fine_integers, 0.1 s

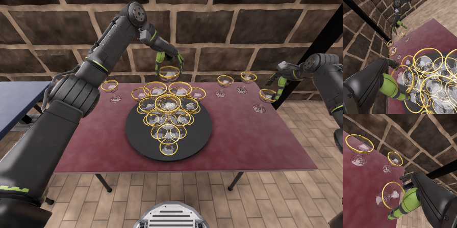R 641 -515 123, 0 1 -100, 99 -16 0, 96, tips 16 -12 123, 24 105 124, 7 107 126, -10 40 66, -21 39 59. L 613 10 245, 0 0 -100, -27 96 0, 82, tips 15 0 125, 24 -97 126, 6 -97 125, -10 -42 56, -22 -42 51. Base. Head 0 48. Camera 103 -2 546, 67 0 -75, 0 -100 0
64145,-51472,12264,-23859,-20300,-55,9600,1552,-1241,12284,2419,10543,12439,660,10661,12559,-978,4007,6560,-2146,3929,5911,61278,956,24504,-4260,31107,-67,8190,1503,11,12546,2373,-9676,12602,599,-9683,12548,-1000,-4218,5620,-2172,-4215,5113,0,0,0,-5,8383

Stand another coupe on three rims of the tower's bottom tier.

64174,-51713,12101,-23903,-20329,-73,9600,1519,-1306,12275,2413,10561,12470,655,10679,12556,-980,4011,6509,-2091,3911,5827,61242,938,24368,-4238,31128,-50,6705,1520,-1075,12659,2371,-9102,12703,607,-9080,12555,-1011,-4240,5593,-2126,-4173,5143,0,-2,0,-13,8406
